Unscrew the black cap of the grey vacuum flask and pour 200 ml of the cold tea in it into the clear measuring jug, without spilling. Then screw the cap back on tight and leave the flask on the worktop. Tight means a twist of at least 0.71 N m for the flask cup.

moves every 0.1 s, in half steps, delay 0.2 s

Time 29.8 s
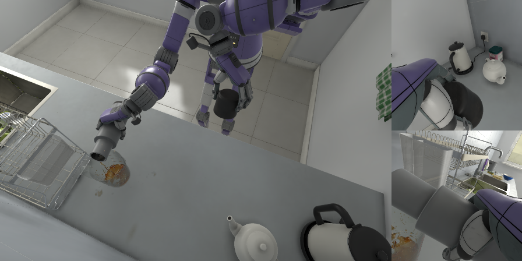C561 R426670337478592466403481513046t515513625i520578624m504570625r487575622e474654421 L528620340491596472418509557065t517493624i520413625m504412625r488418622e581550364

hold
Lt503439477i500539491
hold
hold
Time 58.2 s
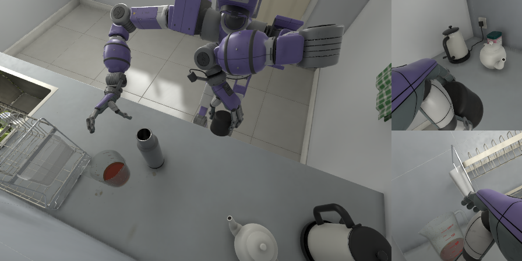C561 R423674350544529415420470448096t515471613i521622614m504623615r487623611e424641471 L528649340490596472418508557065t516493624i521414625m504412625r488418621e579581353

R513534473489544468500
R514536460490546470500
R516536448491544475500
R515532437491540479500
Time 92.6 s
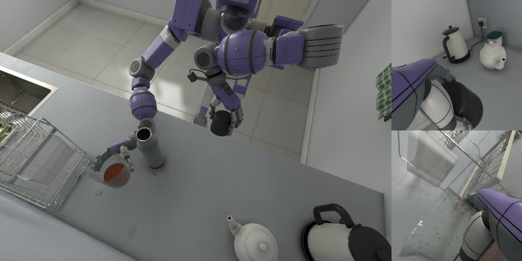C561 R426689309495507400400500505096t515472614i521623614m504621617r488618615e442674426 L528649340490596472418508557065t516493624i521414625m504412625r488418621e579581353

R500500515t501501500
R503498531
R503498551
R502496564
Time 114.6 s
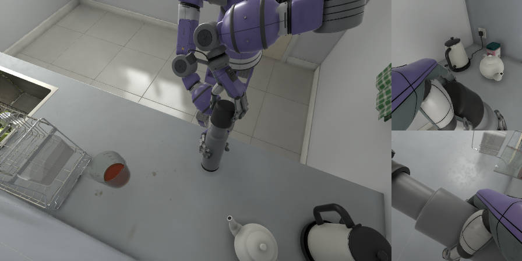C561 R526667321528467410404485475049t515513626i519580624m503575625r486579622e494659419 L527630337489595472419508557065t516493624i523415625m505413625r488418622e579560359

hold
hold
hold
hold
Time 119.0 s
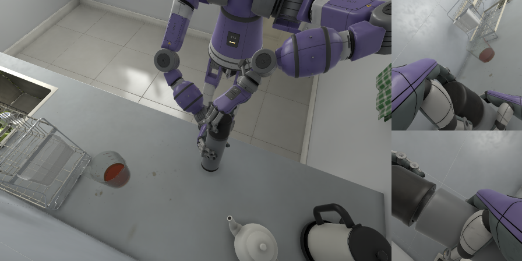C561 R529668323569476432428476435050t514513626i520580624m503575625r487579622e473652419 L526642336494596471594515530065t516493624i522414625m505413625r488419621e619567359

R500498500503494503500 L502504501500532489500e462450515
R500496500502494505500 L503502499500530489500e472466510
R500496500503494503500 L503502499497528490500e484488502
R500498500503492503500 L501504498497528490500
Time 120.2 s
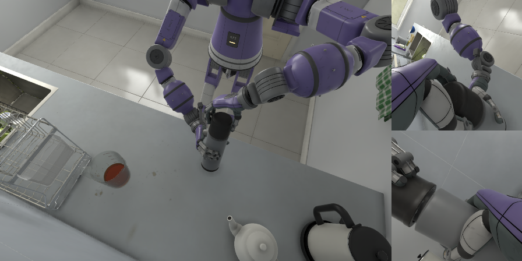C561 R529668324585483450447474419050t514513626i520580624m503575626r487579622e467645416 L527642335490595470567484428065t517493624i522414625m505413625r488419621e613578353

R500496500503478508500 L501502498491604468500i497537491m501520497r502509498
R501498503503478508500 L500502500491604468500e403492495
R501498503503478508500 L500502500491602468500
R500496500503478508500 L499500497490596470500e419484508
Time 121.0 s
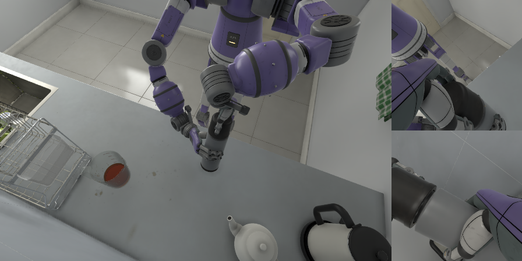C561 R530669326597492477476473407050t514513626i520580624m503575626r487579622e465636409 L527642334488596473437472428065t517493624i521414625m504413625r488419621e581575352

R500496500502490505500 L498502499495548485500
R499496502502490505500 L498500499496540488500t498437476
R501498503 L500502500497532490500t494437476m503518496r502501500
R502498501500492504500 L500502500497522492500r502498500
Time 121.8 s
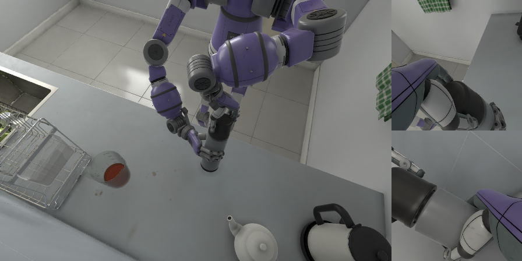C561 R530669326599494484483473405050t514513626i520581624m503575625r487579622e466634407 L527642333489596474410479461064t526492624i516413624m503414625r490420621e576573354

Rt506547489 Lt489438476m504519496r500507499
hold
Lt495455489i503525497m502512498r500504500
Lt497489500i501506500m500503500r500501500
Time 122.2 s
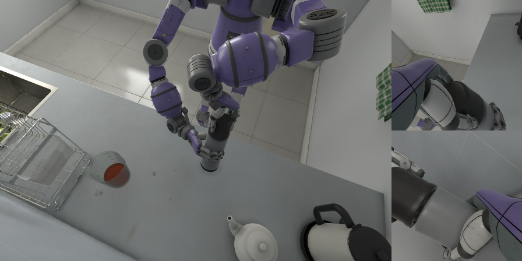C561 R530669326599494484483473405049t514513626i520581624m503575625r487579622e466634407 L527642333489596474410479461064t525493624i516414624m504414625r489421621e576573354

Lt500501500i500499500m499499500r500499500
Lt498501500i500499500m500499500r501498500
Lt498501500i500498500m500498500r501497500
R500498500499498502500 Lt498502500i500498500m500497500r500497500
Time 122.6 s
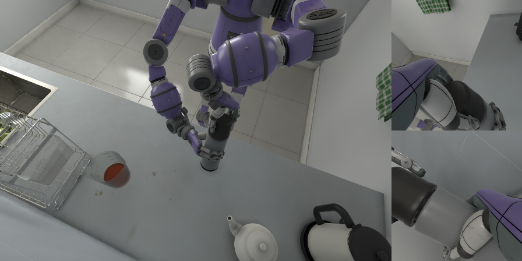C561 R530669326599494486485474405049t516513626i520581624m503575625r487579622e466634407 L527642333489596474409480463068t527495624i516411624m503413625r489420621e576573354

Lt496506499i501494500m500494500r499493500
Lt493510500i502489501m501489500r499488501
Lt493511500i504486500m501485500r499484501
R500500500499500502500 Lt494511499m501488500r499484500
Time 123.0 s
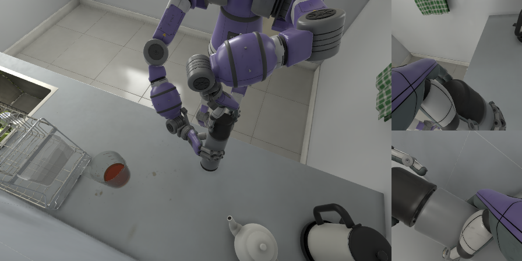C561 R530669326599495487486473405049t516513626i520581624m503574625r487578622e466634407 L527642333489596474409480464081t522501624i517403625m503406625r489412621e575574354

Lt496506499
Rt503547489i500466492m502482494 Li501499500r499495500
Lt498500500i501500500
Li501501501m500501500
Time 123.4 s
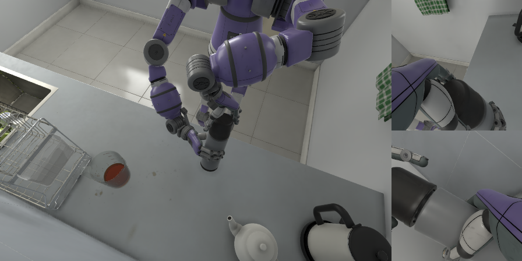C561 R530669326599495487486473405049t516513626i520580624m503574626r487578622e467634407 L527642333490596474409480464096t516511623i520394624m504394625r488396621e575574354

L501496503m500502500
L502484505
L503468510
L503448514e510468508
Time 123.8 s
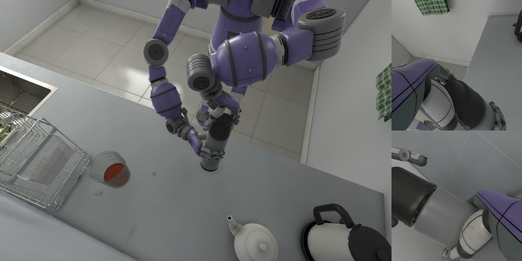C561 R530669326599495487486473405049t516513626i520580624m504575626r487579622e467634407 L527641334489596474409480464096t515511623i521396625m504395625r487395622e576573354

L504436517e510460513
L505432519
R504496500500500500500t502547489 L505432519
R516506502503502497500 L506442517
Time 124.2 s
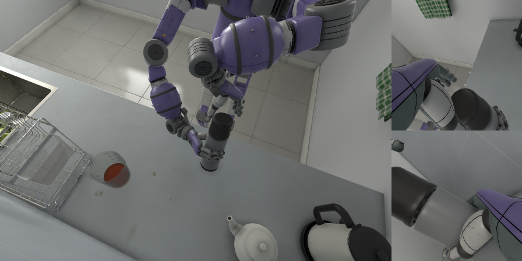C561 R530669326599495487486473405049t516513626i520580624m504575626r487579622e466633407 L528629337489596474409480464096t515511623i521396624m504396625r487395622e578566356

R530510499505504493500 L506452513
R546510499506502490500 L503464510
R558508495508500490500e538514487 L502478505
R573506490512500492500e541510484
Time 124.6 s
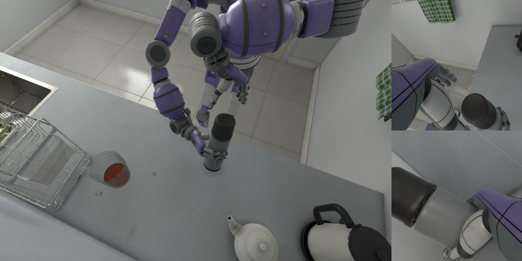C561 R535670326598491485483476404049t515513626i520580624m504575626r487579622e470637407 L529619340489596474409480464096t515511623i521396624m504396625r487395622e580561358

R583504486515502495500e543510485
R593502483519504497500e546512486
R592502481520504499500e548510487
R585508482519504501500e550510488
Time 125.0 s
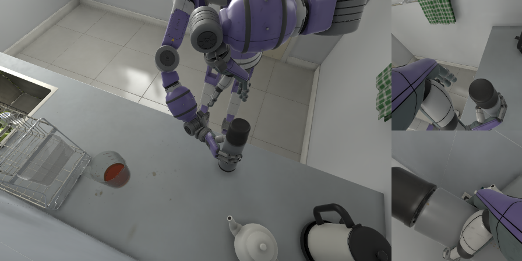C561 R552671323598487483481487403049t515513626i520580624m504575626r487579622e479639404 L529618340489596474409480464096t515511623i521396624m504396625r487395622e580561358

R571514483516506502500e549512492
R555518486512506503500e544518498
R536524491509504504500e539522505 Le499494504
R521524496506502502500e532520506
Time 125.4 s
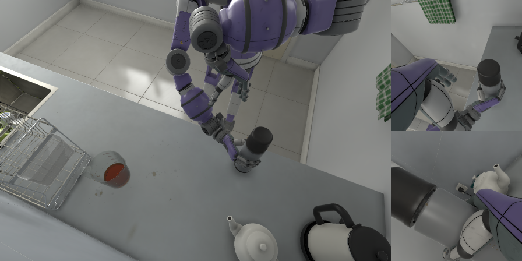C561 R567674319597490478478498402049t515513626i520580624m504575626r487579622e489642402 L529618340489596474409480464096t515511623i521396624m504396625r487395622e580561358

R508518497e524512505
R503512499502500501500
hold
hold
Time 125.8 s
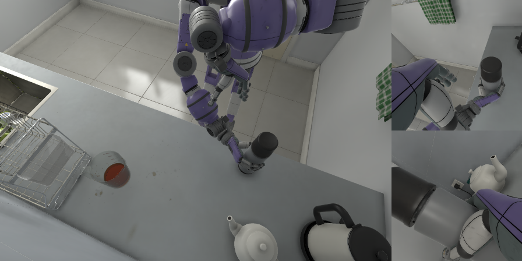C561 R569677319597490477477501403049t516513626i521580624m504575626r488579622e494644403 L529618340490596474409480464096t515511623i521396624m504396625r487395622e580560358

hold
hold
hold
R500500500
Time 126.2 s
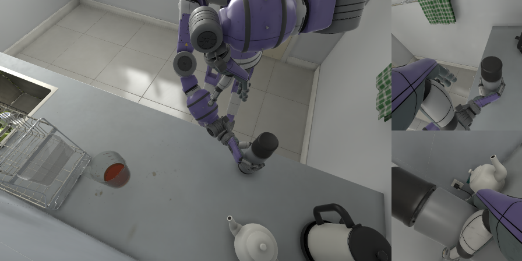C561 R570677319597491477477501403049t516513626i521580624m504575626r488579622e494644403 L529618340490596474409480464096t515511623i521396624m504396625r487395622e580560358

hold
hold
R500500500
hold
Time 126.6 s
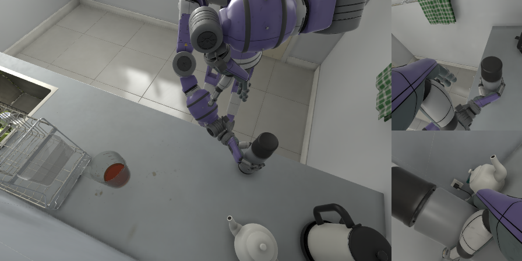C561 R570677318597491477477501403049t516513626i521580624m504575626r488579622e494644403 L529618340489596474409480464096t515511623i521396624m504396625r487395622e580560358

R500498500
hold
hold
hold
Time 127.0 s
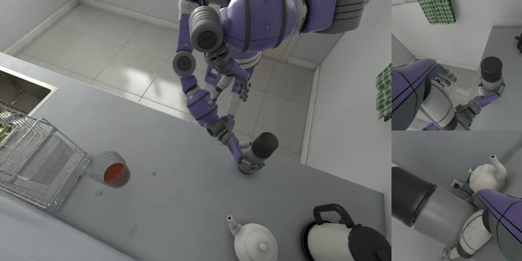C561 R569677319597491477477501403049t516513626i521580624m504575626r488579622e494644403 L529618340489596474409480464096t515511623i521396624m504396625r487395622e580560358

hold
hold
hold
hold
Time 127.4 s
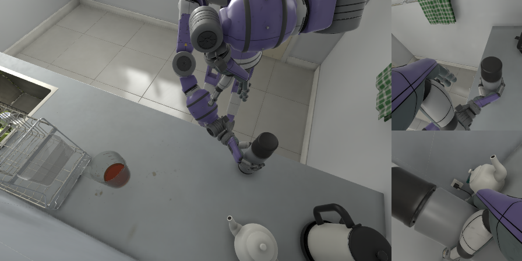C561 R569677319597491477477501403049t515513626i521580624m504575626r487579622e494644403 L529618340489596474409480464096t515511623i521396624m504396625r487395622e580560358

R500500500t500536494i500474496m501486496r500491499
Rt500512500i500491500m500495499r500497500
Rt501500500i500500501m500501500r500501500
Rt501500500i500501500m500501500r500501500
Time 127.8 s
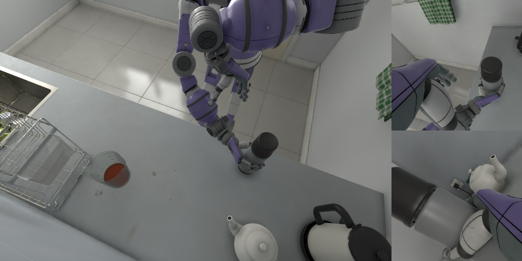C561 R569677318597491477477501403051t515511626i521581625m504575626r487579622e494644403 L529618340489596474409480464096t515511623i521396624m504396625r487395622e580560358

Rt501501501m500502500r500502500
Rt500501501i500500499m500502500r500502500
Rt500496500i500505500m500507499r500507500
Rt500486499i500514501m500519499r500516499
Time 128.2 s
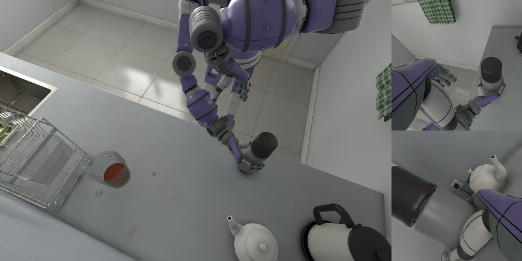C561 R569677319597491477477501403059t515507626i521585624m504578626r487582622e494644403 L529618340489596474409480464096t515511623i521396624m504396625r487395622e580560358

Rt500479496i500520500m500525499r500519499
Rt500481495i500516498m500521499r500517499
Rt500492498i500507498r500510500
Rt500499500
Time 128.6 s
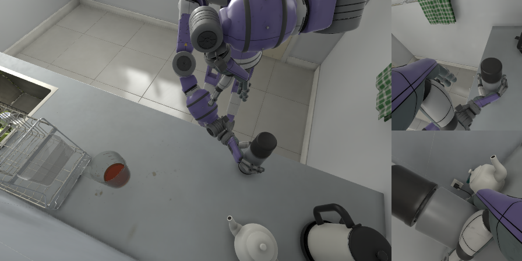C561 R569677318597491477477501403096t515488623i521606624m504603625r487602621e494644403 L529618340489596474409480464096t515511623i521396624m504396625r487395622e580560358

Rt500502501
Rt500502501
R499502502i501504499
R483504506
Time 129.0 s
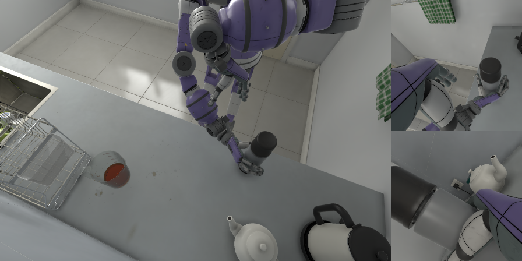C561 R569677318597491478478501403096t515487623i521604625m503607625r487607622e494644403 L529618340489596474409480464096t515511623i521396624m504396625r487395622e580560358

R461506510e466510514
R436504513i499500500
R424502517i499499501
R411496518
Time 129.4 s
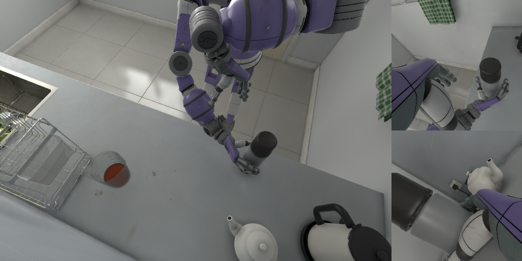C561 R563678320597491477477501403096t515488623i521607624m504607625r487607622e487645406 L529618340489596474409480464096t515511623i521396624m504396625r487395622e580560358

R407492517
R413486512
R427480505
R448476496
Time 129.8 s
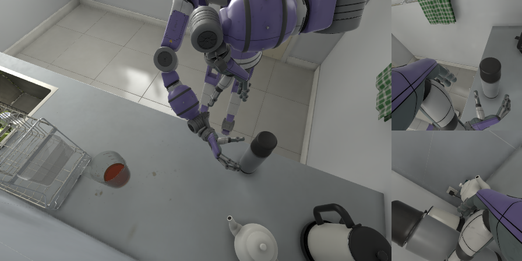C561 R545677323597491477477501403096t515488623i521606624m504607625r487607622e472642410 L529618340489596474409480464096t515511623i521396624m504396625r487395622e580560358

R466478493
R483486495
hold
hold
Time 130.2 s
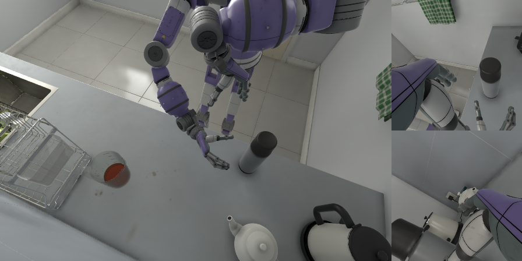C561 R536673323597491477477501403096t515488623i521606624m504607625r487607622e466638410 L529618340489596474409480464096t515511623i521396624m504396625r487395622e580560358

hold
hold
hold
hold
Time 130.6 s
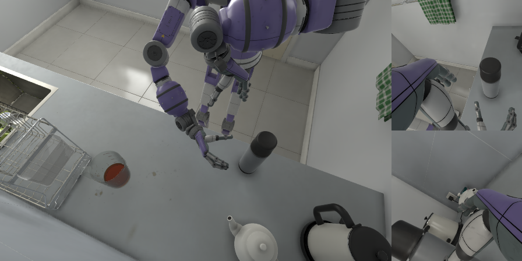C561 R536673323597491477477501403096t515488623i521606624m504607625r487607622e466638410 L529618340489596474409480464096t515511623i521396624m504396625r487395622e580560358

hold
hold
hold
hold
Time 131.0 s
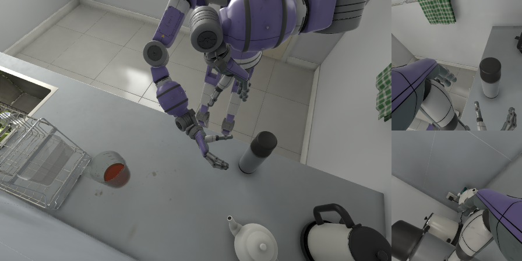C561 R536673323597491477477501403096t515488623i521606624m504607625r487607622e466638410 L529618340489596474409480464096t515511623i521396624m504396625r487395622e580560358

hold
hold
hold
hold
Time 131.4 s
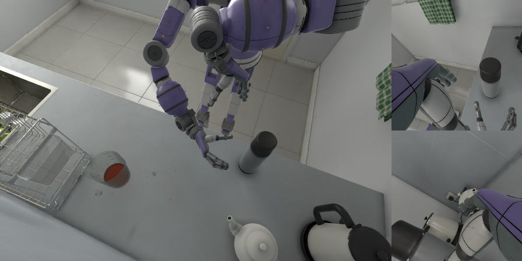C561 R536673323597491477477501403096t515488623i521606624m504607625r487607622e466638410 L529618340489596474409480464096t515511623i521396624m504396625r487395622e580560358

hold
hold
hold
hold
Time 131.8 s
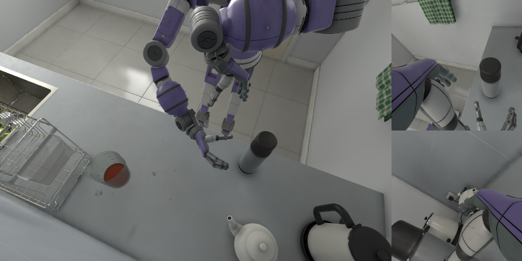C561 R536673323597491477477501403096t515488623i521606624m504607625r487607622e466638410 L529618340489596474409480464096t515511623i521396624m504396625r487395622e580560358

done
